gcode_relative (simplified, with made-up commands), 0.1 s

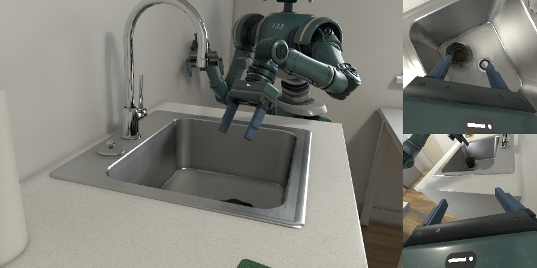R 404 18 276, 31 87 -38, 93 -37 -6, 110. L 604 547 239, 52 18 -84, 14 -98 -13, 80. Camera 1040 1193 505, -44 -83 -34, -89 46 4

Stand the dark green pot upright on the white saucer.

T2 G91 G1 X-0.2 Y-1.1 Z1.2
